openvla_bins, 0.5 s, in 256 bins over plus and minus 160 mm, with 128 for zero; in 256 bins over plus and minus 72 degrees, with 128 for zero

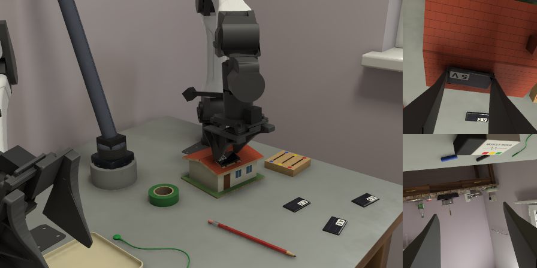R -162 149 524, 84 54 -9, 31 -35 88, 75. L 51 37 918, 6 93 35, 78 -27 57, 52. Camera 448, -1 -93 -37

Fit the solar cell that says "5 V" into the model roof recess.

128 128 128 128 128 128 255 127 129 129 128 127 129 165
